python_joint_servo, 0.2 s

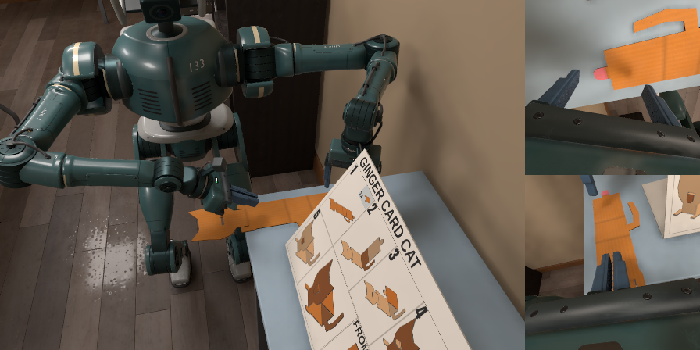R joints 90 21 -101 107 -85 23 -10, 380 148 60, -1 84 -55, 100 1 0, 5. L joints 112 81 -107 114 95 -93 8, 376 386 58, -1 0 -100, -42 -91 0, 96. Torso joints 255. Base. Camera 1077 67 799, -72 11 -68, 17 99 -2
right.servo_j([1.578, 0.361, -1.759, 1.875, -1.477, 0.402, -0.166])
right.gripper.move(0.005)
left.servo_j([1.958, 1.410, -1.874, 1.995, 1.659, -1.625, 0.141])
left.gripper.move(0.096)
torso.move(0.255)
base.move(0.000, 0.000, 0.000)

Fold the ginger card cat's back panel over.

right.gripper.move(0.007)
left.servo_j([1.932, 1.411, -1.846, 1.995, 1.656, -1.630, 0.629])
